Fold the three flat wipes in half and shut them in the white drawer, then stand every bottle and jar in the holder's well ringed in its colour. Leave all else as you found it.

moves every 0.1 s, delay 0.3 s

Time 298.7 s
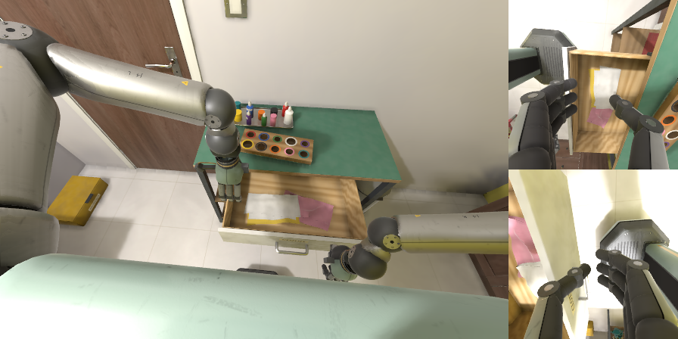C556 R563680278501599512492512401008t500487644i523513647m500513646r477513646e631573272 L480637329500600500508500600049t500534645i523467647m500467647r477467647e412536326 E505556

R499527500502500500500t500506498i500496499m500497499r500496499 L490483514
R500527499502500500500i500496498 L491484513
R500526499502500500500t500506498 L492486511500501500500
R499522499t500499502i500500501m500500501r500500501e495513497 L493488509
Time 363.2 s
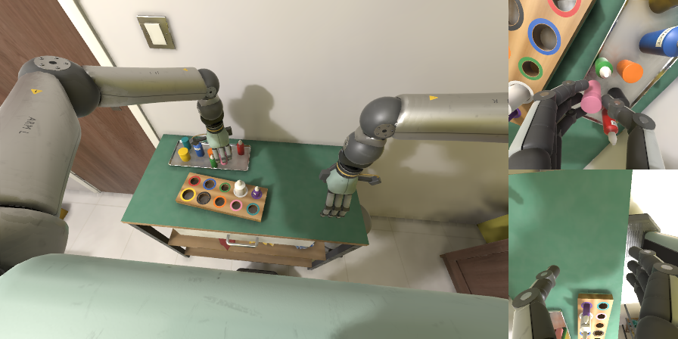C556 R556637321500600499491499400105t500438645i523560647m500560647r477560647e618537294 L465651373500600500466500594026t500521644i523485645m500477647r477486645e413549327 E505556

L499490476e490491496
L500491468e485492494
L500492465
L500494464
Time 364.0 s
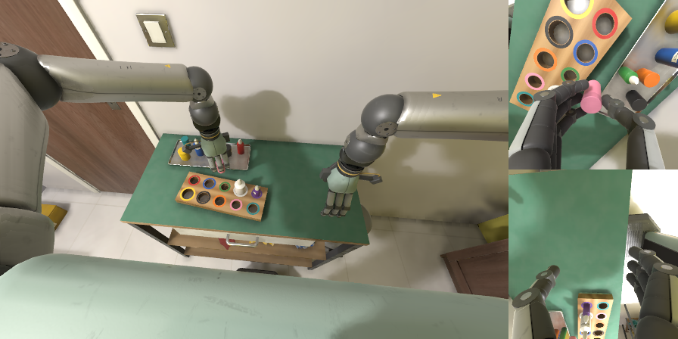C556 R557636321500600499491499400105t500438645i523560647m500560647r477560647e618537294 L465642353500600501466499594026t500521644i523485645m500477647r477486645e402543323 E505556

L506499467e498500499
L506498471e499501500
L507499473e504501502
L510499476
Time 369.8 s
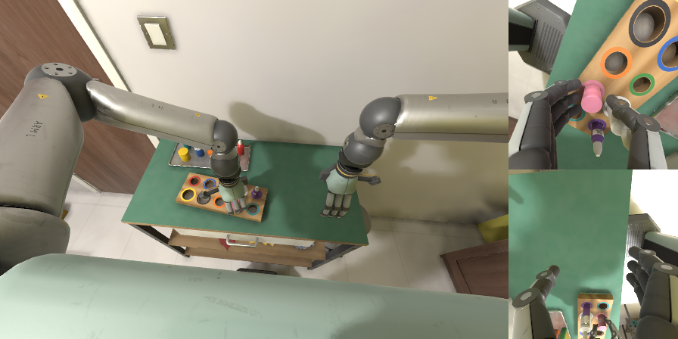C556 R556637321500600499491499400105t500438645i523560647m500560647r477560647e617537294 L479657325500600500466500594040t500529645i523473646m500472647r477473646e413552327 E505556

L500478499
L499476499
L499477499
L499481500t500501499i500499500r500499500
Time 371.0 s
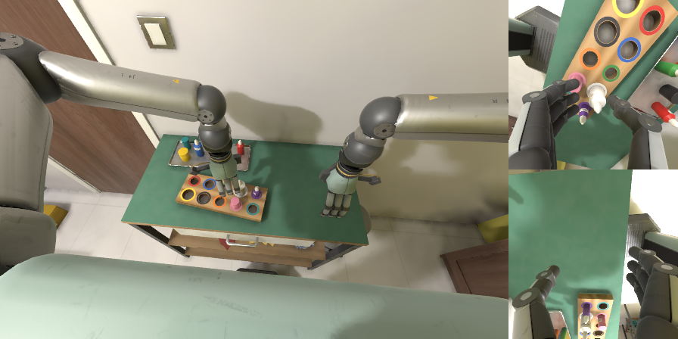C556 R556637321500600499491499400105t500438645i523560647m500560647r477560647e617537294 L474640336500600500474500596042t500531645i523471646m500471646r477471646e407540325 E505556

L493500535501507500500r500499500
L495501536501507500500t500502500i500499500r500499500
L497503537501507500500r500499500
L498505539501508500500i500498500m500499500r500498500
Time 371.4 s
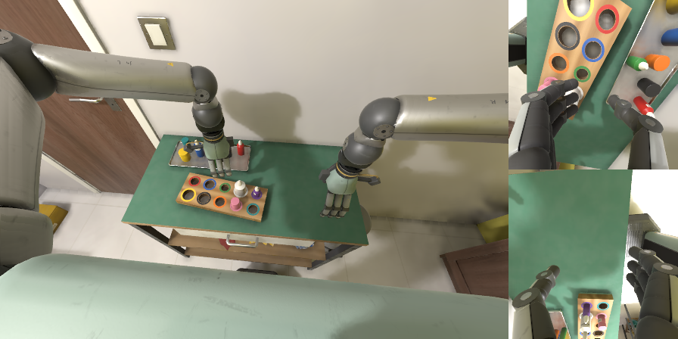C556 R557637321500600499491499400105t500438645i523560647m500560647r477560647e618538294 L468639353500600500485500599045t500532645i523469646m500469646r477469646e405538324 E505556

L498506538501508500500
L498507538501507500500t500501500i500498500m500498500
L498507535501506500500
L498506530501506501500t500502500r500499500
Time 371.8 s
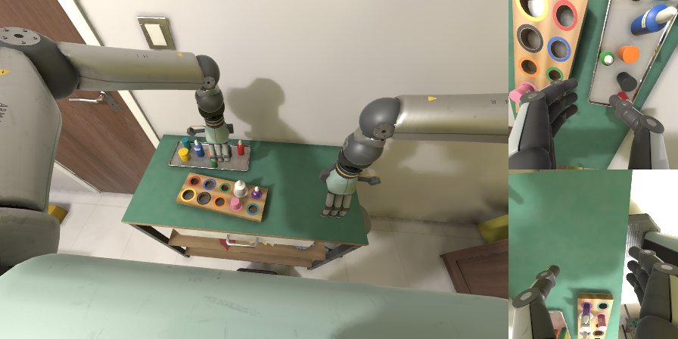C556 R556637321500600499491499400105t500438645i523560647m500560647r477560647e617538294 L467641372500600500498500600048t500534645i523468646m500468646r477468646e414540327 E505556

L499504525501505501500i500499500
L499503519501504500500r500499500
L499502510
hold
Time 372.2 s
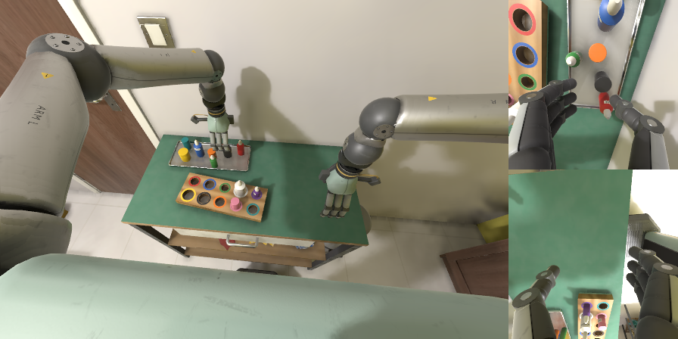C556 R556637320500600499491499400105t500438645i523560647m500560647r477560647e617537294 L466644384500600500506500600050t500535645i523467646m500467646r477467646e423542329 E505556

hold
hold
hold
L500507499
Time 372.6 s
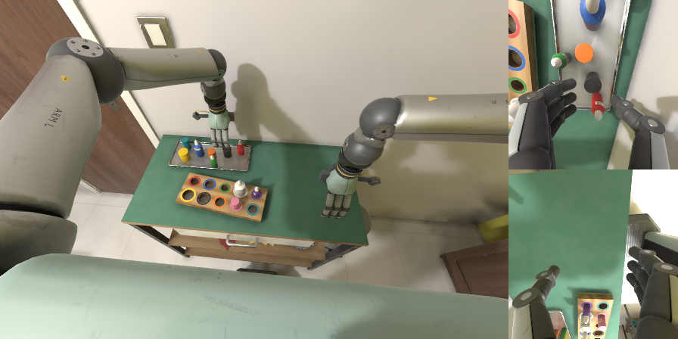C556 R556637320500600499491499400105t500438645i523560647m500560647r477560647e617537294 L466645388500600500509500600051t500535645i523466646m500467646r477466646e427544330 E505556

L500515499
L500520499
L500520499
L500518499500500500500
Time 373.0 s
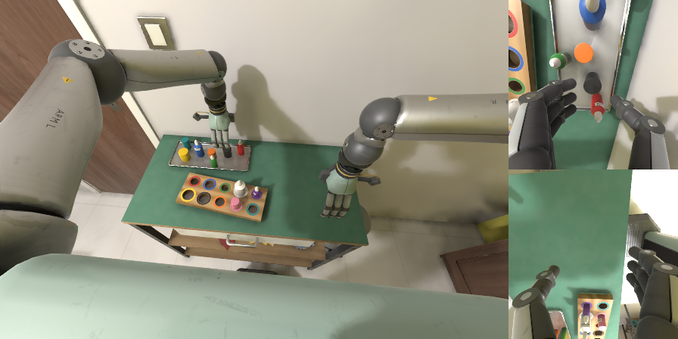C556 R556637321500600499491499400105t500438645i523560647m500560647r477560647e617538294 L467648389500600500509500600051t500535645i523466646m500467646r477466646e428546330 E505556

L499516499
L499513499
L500512498
L500510498
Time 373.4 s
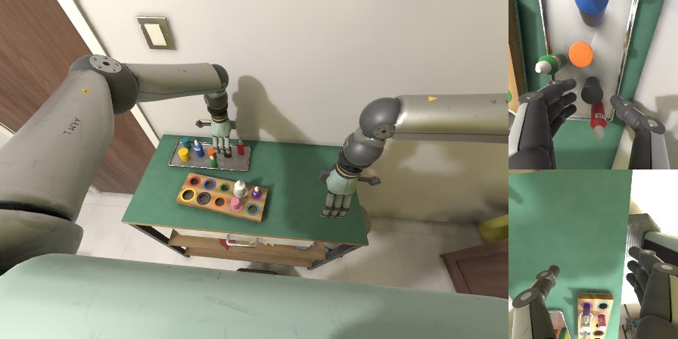C556 R556637320500600499491499400105t500438645i523560647m500560647r477560647e617538294 L467656389500600500509500600051t500535645i523466646m500467646r477466646e430551330 E505556

L499508498
hold
hold
hold
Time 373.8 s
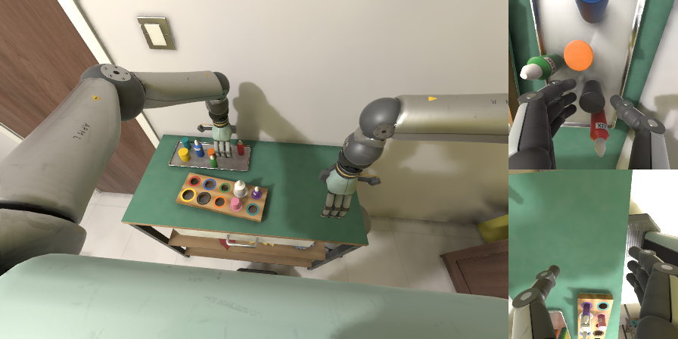C556 R556637320500600499491499400105t500438645i523560647m500560647r477560647e617537294 L467662389500600500509500600051t500535645i523466646m500467646r477466646e432555330 E505556

L499499499
Lt500498500i500501500m500501500r500501500
Lt500495500i500505500m500505500r500505500
Lt500492500i500508500m500508500r500508500
Li500506500m500506500r500506500
Lt500496500i500501500m500501500r500501500
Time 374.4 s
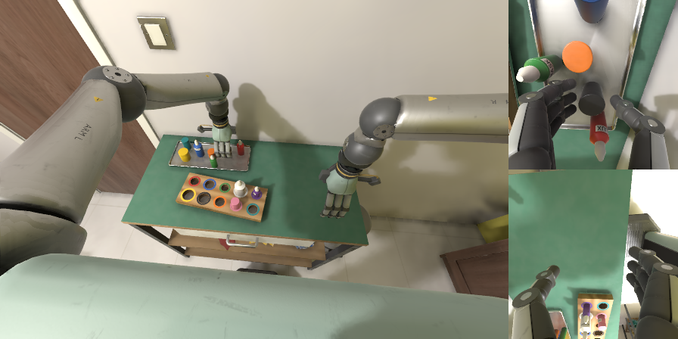C556 R556637320500600499491499400105t500438645i523560647m500560647r477560647e617537294 L467662389500600500509500600049t500534645i523467646m500468646r477467646e432555330 E505556

Lt500499500i500500501m500500501r500501500
Lt500497500i500503500m500503500r500504500
Lt500496500i500505500m500505500
Lt500499500i500501500m500501500r500499500
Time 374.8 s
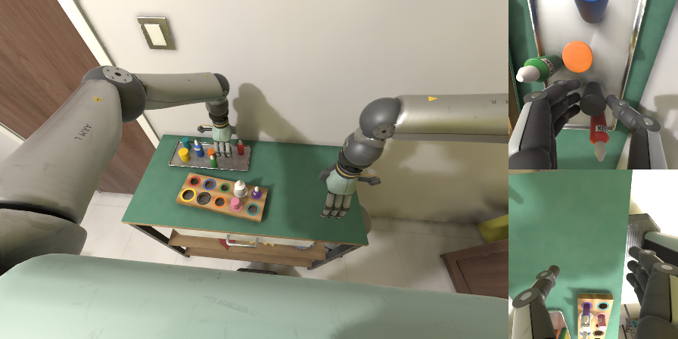C556 R556637320500600499491499400105t500438645i523560647m500560647r477560647e617538294 L467662389500600500509500600039t500529645i523472646m500472646r477472646e432555330 E505556

Lt500496499i500501500m500502500r500500499
Lt500493498i500502499m500504499r500501499
Lt500492498i500503499r500503500
Lm500505498r500503500
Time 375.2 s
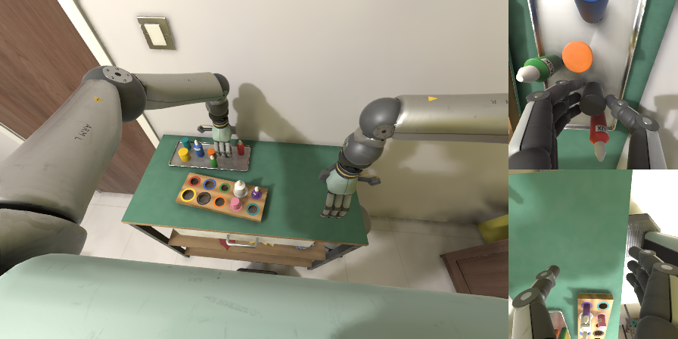C556 R556637320500600499491499400105t500438645i523560647m500560647r477560647e617538294 L467662389500600500509500600036t500527645i523475647m500473647r477475646e432555330 E505556

Lt500493498i500503500m500508498r500503500
Lm500509498r500503500
hold
hold
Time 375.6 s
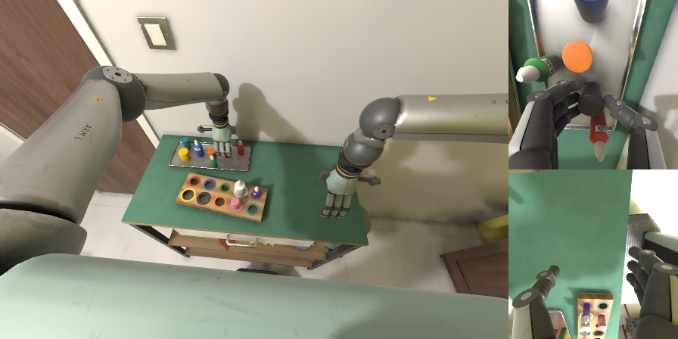C556 R556637320500600499491499400105t500438645i523560647m500560647r477560647e617538294 L467662389500600500509500600034t500524644i523477646m500473647r477477646e432555330 E505556

Lm500510498r500502499
Lt500493498i500501499
hold
hold
L500493498
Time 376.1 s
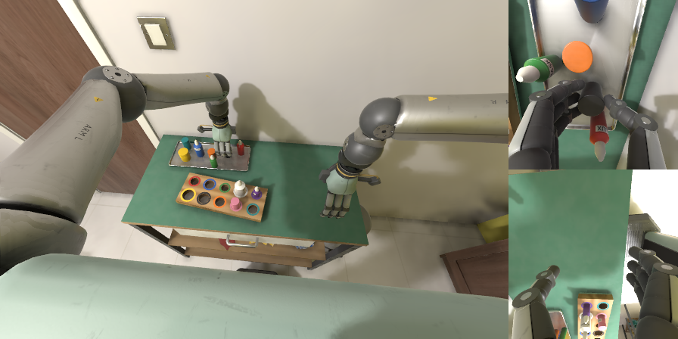C556 R556637320500600499491499400105t500438645i523560647m500560647r477560647e617537294 L467662389500600500509500600033t500524644i523479646m500473647r477479646e432555330 E505556

L500487498e502489501
L499482499e501486500
L500481498e500490500
L499482498
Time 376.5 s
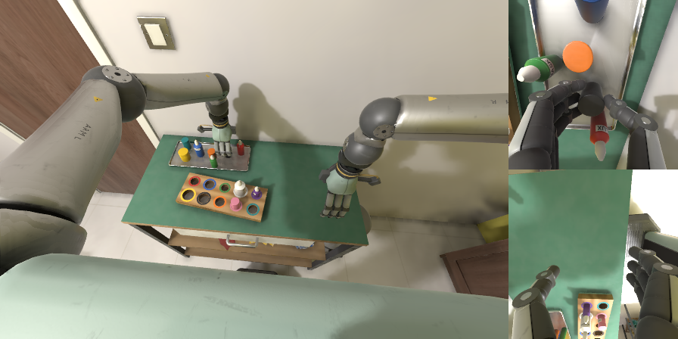C556 R556637320500600499491499400105t500438645i523560647m500560647r477560647e617538294 L467660389500600500509500600033t500524644i523480645m500473647r477479645e431552330 E505556

L499484498
L499488494
L500490490
L500491482
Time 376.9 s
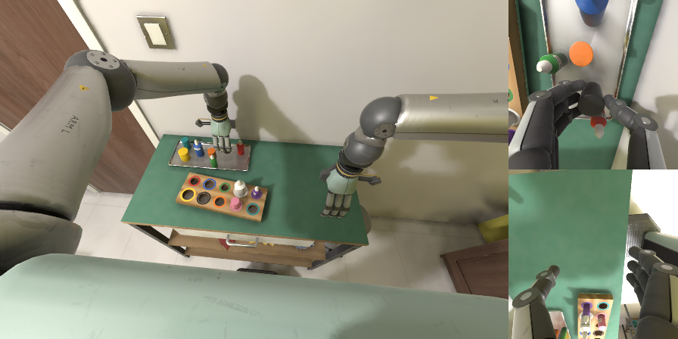C556 R556637321500600499491499400105t500438645i523560647m500560647r477560647e617537294 L467652389500600500509500600033t500524644i523480645m500473647r477479645e429547330 E505556

L499492475
L498493471
L498494469
L498495469
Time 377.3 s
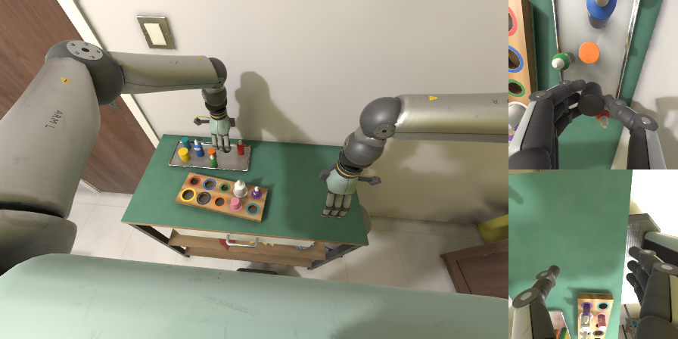C556 R556637320500600499491499400105t500438645i523560647m500560647r477560647e617537293 L467649385500600500509500600033t500524644i523480645m500473647r477479645e425544329 E505556

L498496469
L497498471
L495499473
L493499474499500499500
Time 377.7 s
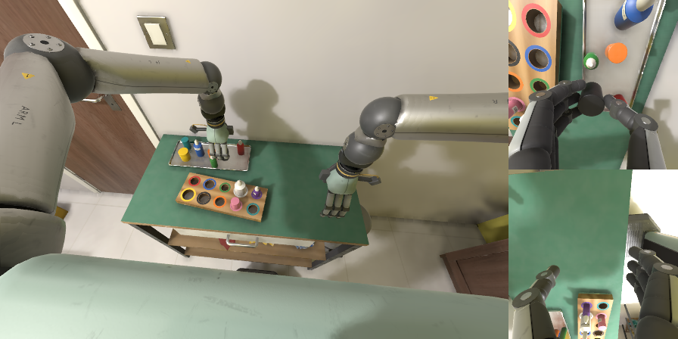C556 R557637321500600499491499400105t500438645i523560647m500560647r477560647e618537294 L466647372500600501509499600033t500524644i523480645m500473647r477479645e415542327 E505556

L492499474
L490499474e484498493
L488500474e486497493
L488500474
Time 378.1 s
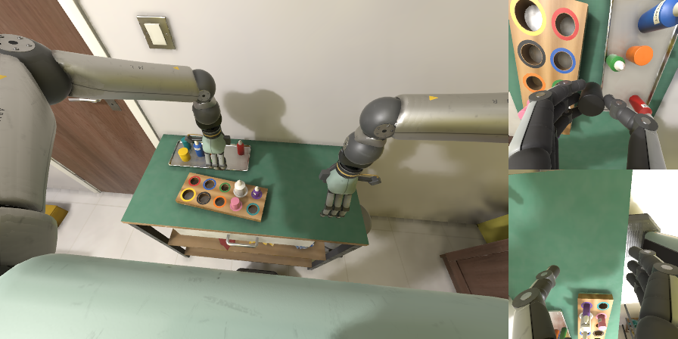C556 R556637321500600499491499400105t500438645i523560647m500560647r477560647e617537294 L463646359500600500509500600033t500524644i523480645m500473647r477479645e405541324 E505556

L487499475
L487499475
L487499476
L485501475
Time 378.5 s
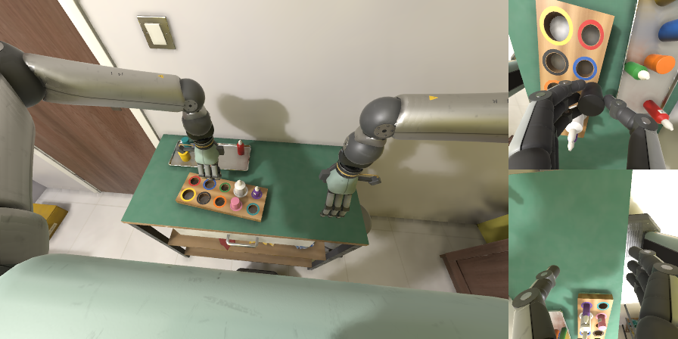C556 R557637321500600499491499400105t500438645i523560647m500560647r477560647e618537294 L459646349500600500509500600033t500524644i523480645m500473647r477479645e397540320 E505556

L484503474
L485505477
L488506483
L493507490
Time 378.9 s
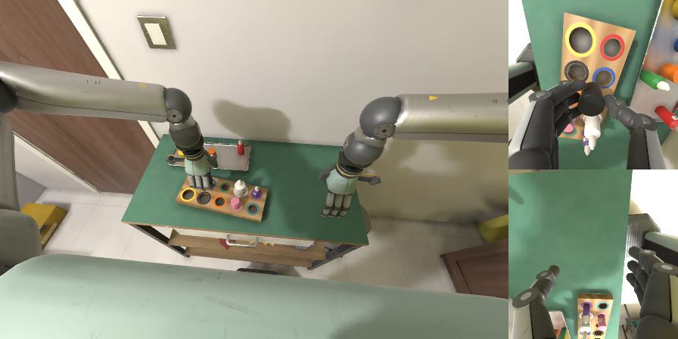C556 R557637321500600499491499400105t500438645i523560647m500560647r477560647e618537294 L452647338500600500509500600033t500524644i523480645m500473647r477479645e389541315 E505556

L498508497
L500508500
L500506499
L500503499
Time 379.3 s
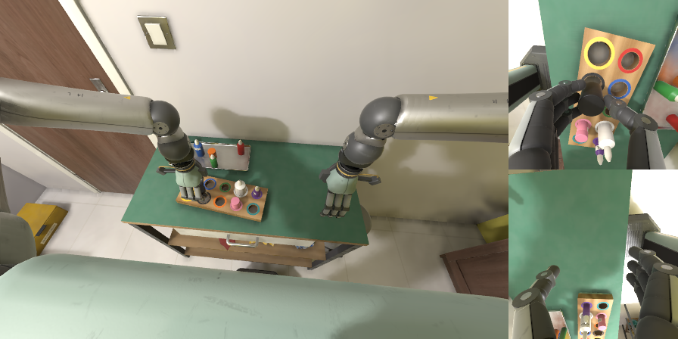C556 R557637321500600499491499400105t500438645i523560647m500560647r477560647e618537294 L448650333500600500509500600033t500524644i523480645m500473647r477479645e385543312 E505556

hold
hold
hold
hold
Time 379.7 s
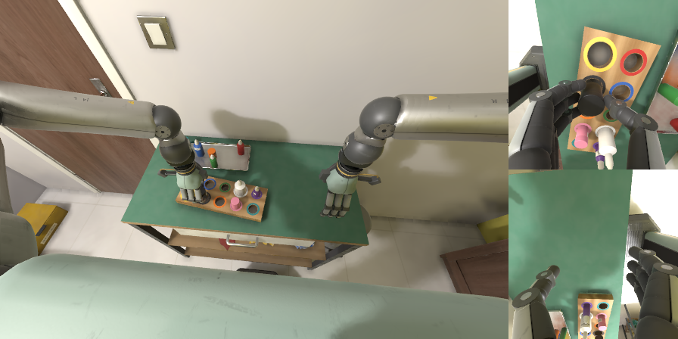C556 R557637321500600499491499400105t500438645i523560647m500560647r477560647e618537294 L448653333500600500509500600033t500524644i523480645m500473647r477479645e386545313 E505556

hold
hold
L501499499
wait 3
L500500499
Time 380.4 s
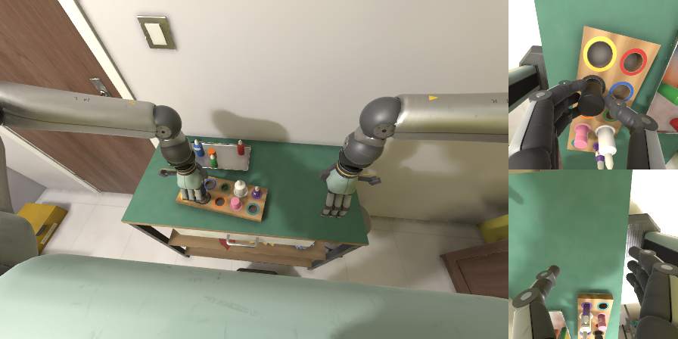C556 R557637321500600499491499400105t500438645i523560647m500560647r477560647e618537294 L448653333500600500509500600033t500524644i523480645m500473647r477479645e386545313 E505556

L499502499
L499503499t500494499i500500501m500511498r500501500
L499503499
L499503499
L500503499e502498502
L500501499m500508498
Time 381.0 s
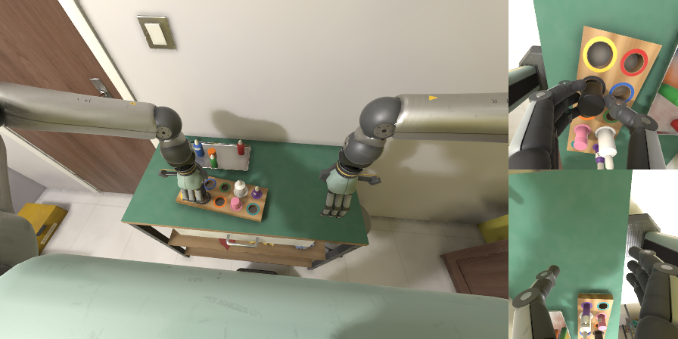C556 R557637321500600499491499400105t500438645i523560647m500560647r477560647e618537294 L448654333500600500509500600033t500524644i523480645m500473647r477479645e386545313 E505556

Lt500494499i500499500m500507498r500499500
Lt500495499
hold
Lt500496499i500499500
